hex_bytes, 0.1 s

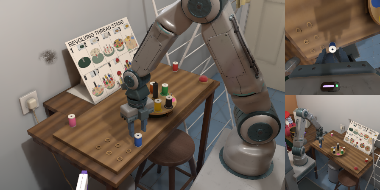R -15 715 869, 1 100 0, 81 -1 59, 42. Camera 1580, 0 54 84, 100 0 0

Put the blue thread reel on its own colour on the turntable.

7FC8048288008008009EE
